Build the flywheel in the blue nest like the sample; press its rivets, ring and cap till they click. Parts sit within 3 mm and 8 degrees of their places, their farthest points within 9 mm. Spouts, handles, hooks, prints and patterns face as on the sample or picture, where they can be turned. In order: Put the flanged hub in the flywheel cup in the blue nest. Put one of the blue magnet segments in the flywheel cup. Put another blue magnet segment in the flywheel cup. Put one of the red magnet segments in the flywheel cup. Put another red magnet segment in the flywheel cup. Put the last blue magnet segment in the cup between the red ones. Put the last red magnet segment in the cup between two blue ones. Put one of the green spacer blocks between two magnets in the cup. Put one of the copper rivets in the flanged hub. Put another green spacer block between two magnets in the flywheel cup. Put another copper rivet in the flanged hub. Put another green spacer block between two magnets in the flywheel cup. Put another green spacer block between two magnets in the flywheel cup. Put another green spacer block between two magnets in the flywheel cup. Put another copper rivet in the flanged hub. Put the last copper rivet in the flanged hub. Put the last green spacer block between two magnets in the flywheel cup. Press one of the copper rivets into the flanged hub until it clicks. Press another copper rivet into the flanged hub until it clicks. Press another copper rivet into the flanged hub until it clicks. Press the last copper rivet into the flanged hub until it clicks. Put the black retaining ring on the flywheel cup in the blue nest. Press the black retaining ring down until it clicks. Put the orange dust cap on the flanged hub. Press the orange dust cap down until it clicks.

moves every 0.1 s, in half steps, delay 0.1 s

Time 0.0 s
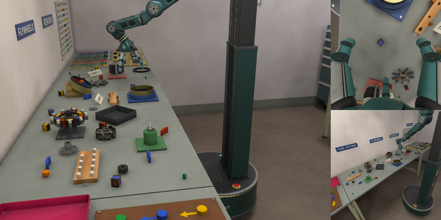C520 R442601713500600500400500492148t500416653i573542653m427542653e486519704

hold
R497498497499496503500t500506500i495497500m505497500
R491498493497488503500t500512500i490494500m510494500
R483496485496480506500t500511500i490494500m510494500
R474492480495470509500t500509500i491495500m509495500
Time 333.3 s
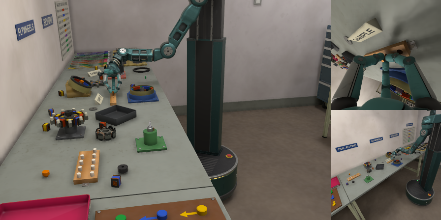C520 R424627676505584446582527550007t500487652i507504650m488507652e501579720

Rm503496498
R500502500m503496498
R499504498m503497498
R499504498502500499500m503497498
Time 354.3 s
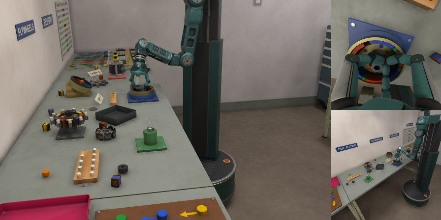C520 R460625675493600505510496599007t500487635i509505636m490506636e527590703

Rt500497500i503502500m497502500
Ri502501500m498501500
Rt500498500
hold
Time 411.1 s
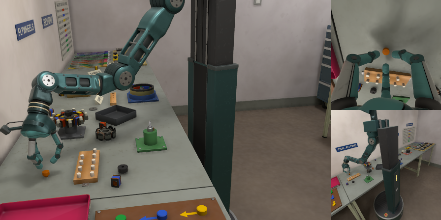C520 R403623469500600500517500599034t500475652i522513652m478513653e458570527

R498536501
R498526501
R500516500500500500500
R500508500
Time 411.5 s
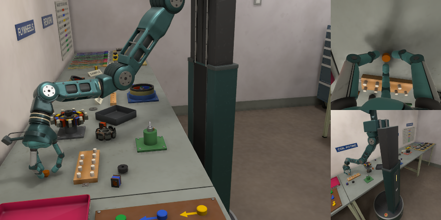C520 R403631469500600500517500599034t500475652i522513652m478513653e458570527

hold
hold
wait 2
Rt500505500i497498501m505497500
hold
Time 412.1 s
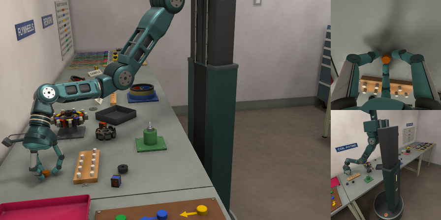C520 R403632469500600500517500599034t500475652i522513652m478513653e458569527

Rt500505500i496498500m505497500
Rt500502500m501499500
Rt500504499i495497498m505497498
Rt500502500i498499500m502499500
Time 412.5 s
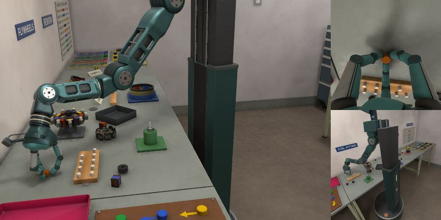C520 R403632469500600500517500599022t500481652i517510652m484509652e458570527

Rt500502499i498499499m503498499
Rt500504498i494497497m506496497
Rt500507497i490494495m510494495
Rt500507497m510494495
hold
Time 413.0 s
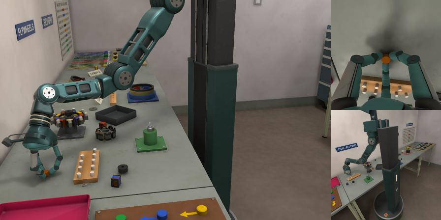C520 R403632469500600500517500599017t500483652i515509651m486508652e458570527

hold
R498478505
R490454513500504500500
R474438535500510500500
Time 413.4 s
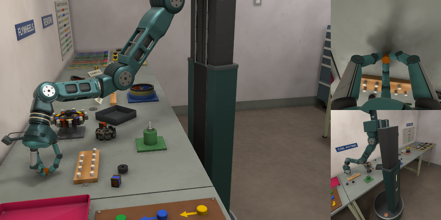C520 R403629470500600500517500599017t500483652i515509651m486508652e458570527

R456434560502518499500
R445444580502524499500
R444456589500526500500
R456464597500526500500
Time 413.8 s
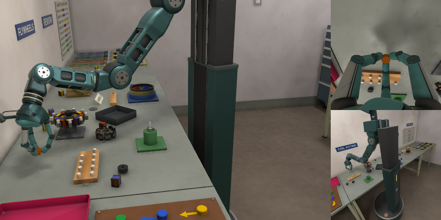C520 R394617482500600500530500595017t500483652i515509651m486508652e455570532

R469462602500526500500
R477462605502528499500
R480462606502528499500
R480464606502528499500
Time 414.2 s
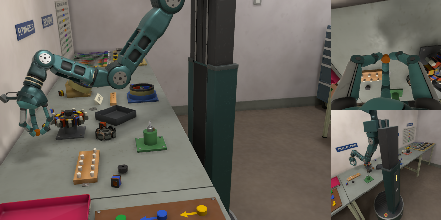C520 R387609504500600500548500588017t500483652i515509651m486508652e454573541

R478466607500526500500
R476470608500528500500
R474478609502528499500
R475488610502528499500
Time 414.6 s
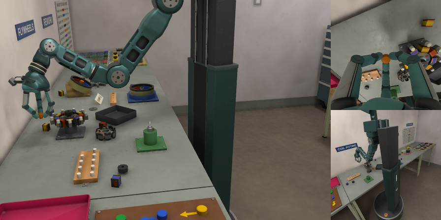C520 R383602526500600499565501576017t500483652i515509651m486508652e452574551

R473494611502528499500
R473500611502528499500
R471500610500528500500
R475500610500530500500
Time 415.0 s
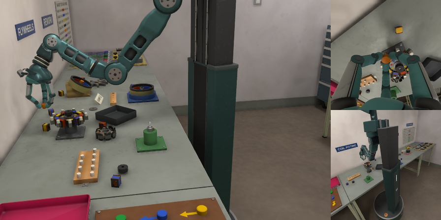C520 R377601549501600500579500562017t500483652i515509651m486508652e450573560

R482500612500530500500
R497504612502530499500
R511504613503530501500
R521506611503530501500
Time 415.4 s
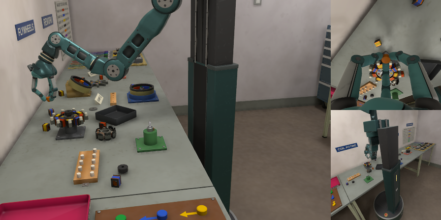C520 R375602572501600499590499543017t500483652i515509651m486508652e449572570

R527508610501528502500
R531510609500528500500
R537510608500530500500
R542510606502530499500
